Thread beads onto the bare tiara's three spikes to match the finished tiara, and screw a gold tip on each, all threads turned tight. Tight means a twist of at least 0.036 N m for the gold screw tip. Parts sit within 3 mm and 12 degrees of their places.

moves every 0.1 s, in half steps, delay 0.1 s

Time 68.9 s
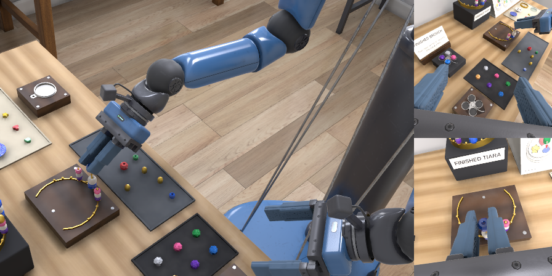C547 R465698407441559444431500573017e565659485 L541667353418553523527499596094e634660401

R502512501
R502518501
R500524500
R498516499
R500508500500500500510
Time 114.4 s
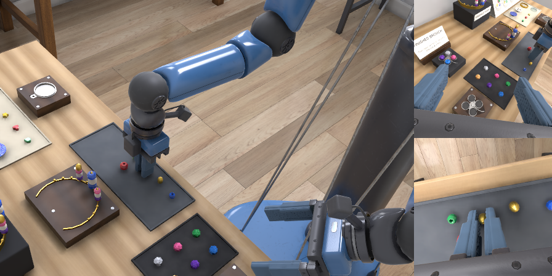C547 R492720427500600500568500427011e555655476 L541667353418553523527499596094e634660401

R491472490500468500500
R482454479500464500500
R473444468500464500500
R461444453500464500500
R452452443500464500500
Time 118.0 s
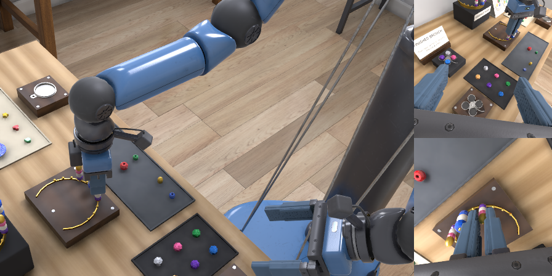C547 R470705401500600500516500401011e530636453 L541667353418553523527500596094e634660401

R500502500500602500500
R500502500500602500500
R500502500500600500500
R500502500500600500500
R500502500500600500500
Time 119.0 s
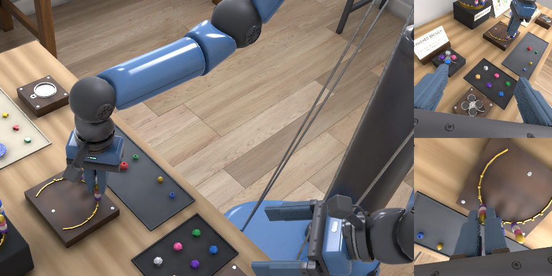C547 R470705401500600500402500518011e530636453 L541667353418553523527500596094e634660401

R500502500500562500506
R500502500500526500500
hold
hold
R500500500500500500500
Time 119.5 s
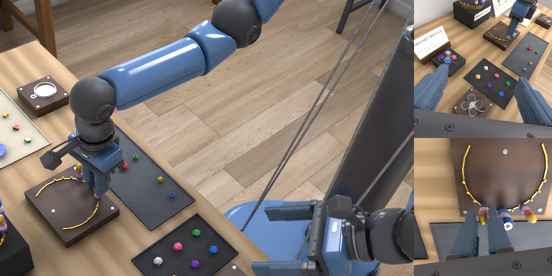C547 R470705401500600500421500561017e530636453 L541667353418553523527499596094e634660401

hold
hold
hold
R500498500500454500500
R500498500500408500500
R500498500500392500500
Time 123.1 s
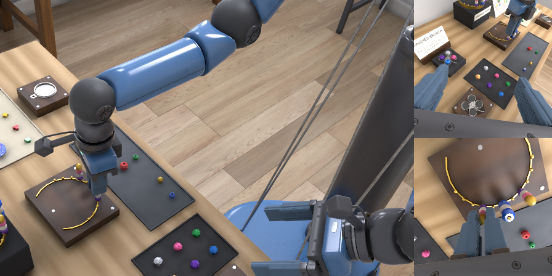C547 R470705401500600500451500587011e530636453 L541667353418553523527499596094e634660401

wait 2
R500498500500546500500
R500498500500594500500
R500498500500608500500
R500498500500608500500
R500498500500608500500
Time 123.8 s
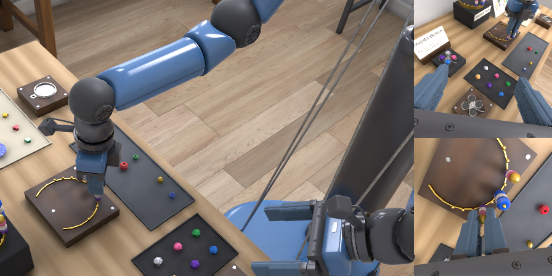C547 R470705401500600500515500599011e530636453 L541667353418553523527499596094e634660401

R500500500500608500500
R500500500499610502500
R500498500499610502500
R500498500500608500500
R500500500501608498500
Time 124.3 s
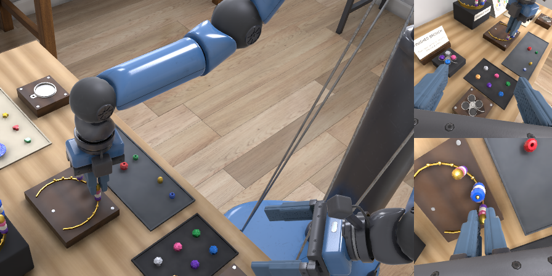C547 R470705401500600500593500537011e531636453 L541667353418553523527499596094e634660401

R500500500500610500500
R501500498500610500500
R501500498500608500500
R500500500500608500500
R500500500500610500500
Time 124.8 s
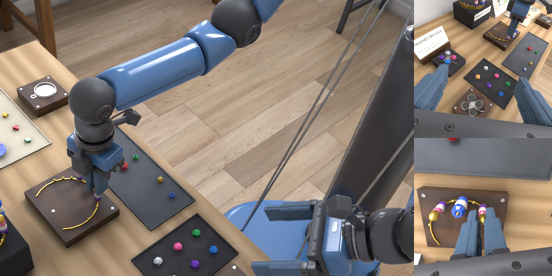C547 R470705401500600500579500438011e530636453 L541667353418553523527500596094e634660401

R500500500500610500500
R500500500500608500500
R500500500500608500492
R500500500500610500500
R500500500500610500500
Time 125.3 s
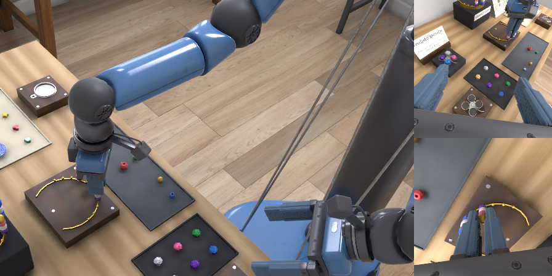C547 R470705401500600500486500401011e530636453 L541667353418553523527499596094e634660401

R500500500500610500500
R500500500500608500500
R500500500500608500500
R500500500502610501500
R500500500502610501500
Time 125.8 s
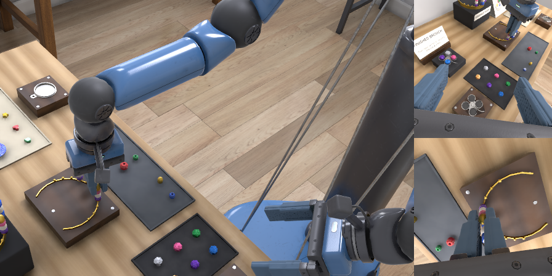C547 R470705401500600500407500463011e530636453 L541667353418553523527499596094e634660401

R500500500500608500500
R500500500500608500500
R500500500500602500510
R500500500500566500507
R500500500500528500500
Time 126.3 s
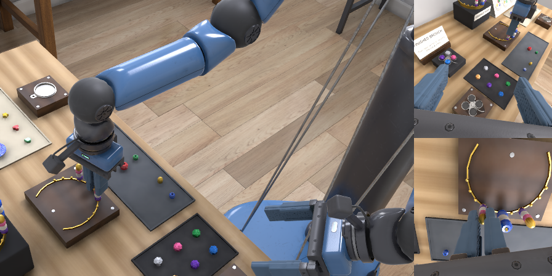C547 R470705401500600500417500556011e530636453 L541667353418553523527499596094e634660401

hold
hold
hold
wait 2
R500498500499454502500
R500498500499408502500
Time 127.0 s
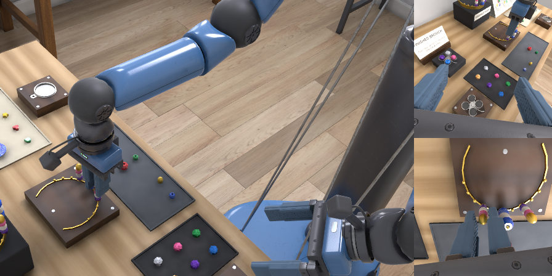C547 R470705401500600500418500557018e530636453 L541667353418553523527499596094e634660401

R502500501500392500500
R502500501500390500500
R500500500500390500500
R500500500500390500500
R500498500500392500500
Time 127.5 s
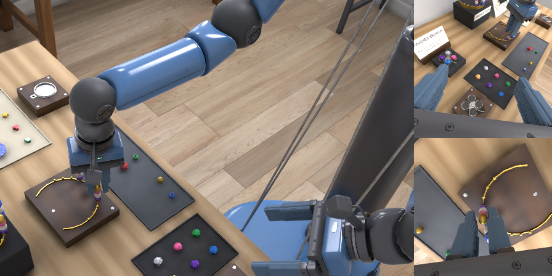C547 R470705401500600500409500459018e531636453 L541667353418553523527499596094e634660401

R500498500500392500500
R500500500500390500500
R500500500500390500500
R500498500500392500500
R500498500500392500500
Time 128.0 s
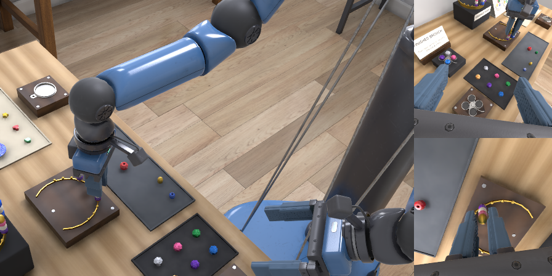C547 R470705401500600500489500401018e530636453 L541667353418553523527499596094e634660401

R500500500500390500500
R502500501500390500500
R500498500500392500500
R500500500500390500500
R500500500500390500500
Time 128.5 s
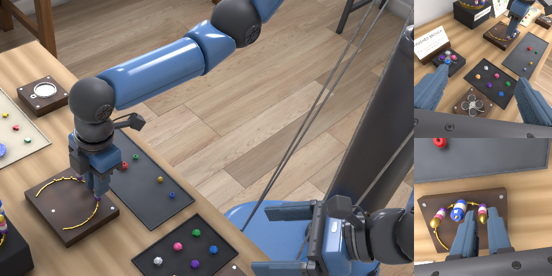C547 R470705401500600500581500441018e530636453 L541667353418553523527499596094e634660401

R500500500500392500500
R500498500500392500500
R502498501499392502500
R502500501499390502500
R499500502500390500500
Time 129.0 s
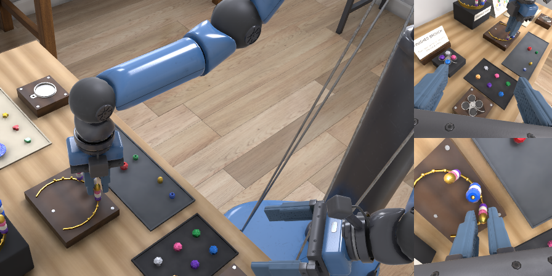C547 R470705401500600500592500540018e530636453 L541667353418553523527499596094e634660401

R499500502500390500500
R500500500500390500500
R500500500500392500500
R500498500500392500500
R500498500500392500500
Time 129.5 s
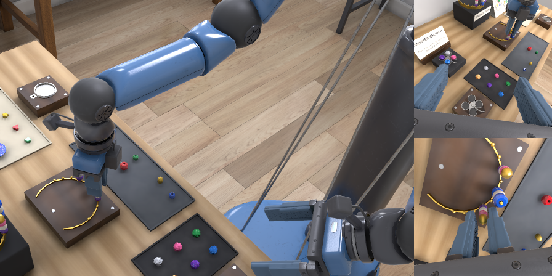C547 R470705401500600500511500599018e530636453 L541667353418553523527499596094e634660401

R500498500500398500489
R500500500500434500500
R500500500500474500500
R500500500500494500500
hold
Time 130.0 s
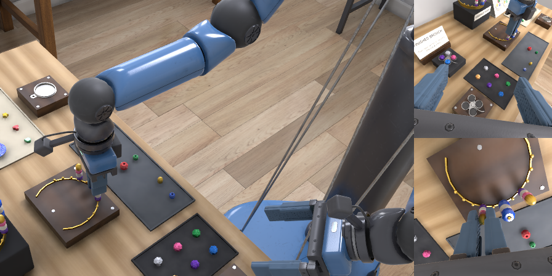C547 R470705401500600500451500587012e530636453 L541667353418553523527499596094e634660401

hold
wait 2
R500500500500546500500
R500500500500592500500
R500500500500608500500
R500500500500608500500
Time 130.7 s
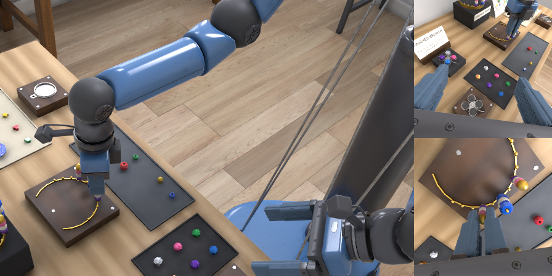C547 R470705401500600500494500600011e530636453 L541667353418553523527499596094e634660401

R500500500500608500500
R500500500500608500500
R500500500500608500500
R501500498500610500500
R501500498500610500500
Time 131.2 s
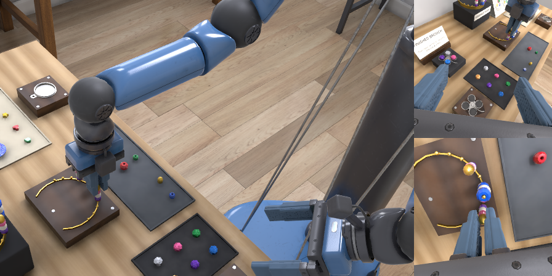C547 R470705401500600500583500555011e530636453 L541667353418553523527500596094e634660401

R501500498500610500500
R500500500500608500500
R500500500500608500500
R500500500500610500500
R500500500500610500500
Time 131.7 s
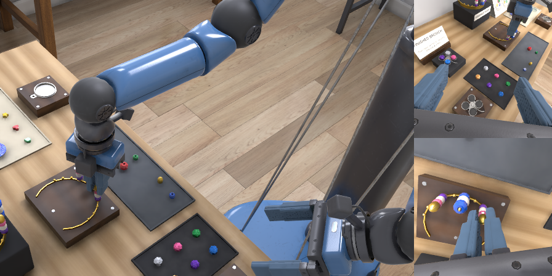C547 R470705401500600500590500455011e530636453 L541667353418553523527499596094e634660401

R500500500500608500500
R500500500500608500500
R500500500500608500500
R500500500500608500500
R500500500500608500500
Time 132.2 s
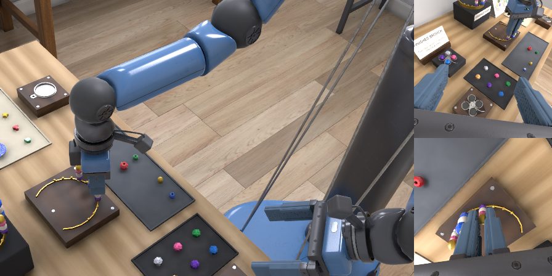C547 R470705401500600500507500400011e531636453 L541667353418553523527499596094e634660401

R500500500500610500500
R500500500500610500500
R500500500500610500500
R500500500500608500500
R500500500500608500500
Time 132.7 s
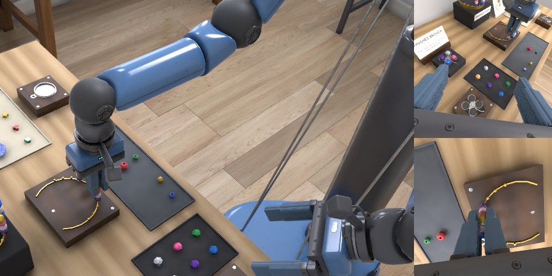C547 R470705401500600500417500444011e530636453 L541667353418553523527499596094e634660401

R500500500500610500500
R500500500500610500500
R500500500500608500500
R500500500500602500510
R500500500500566500506
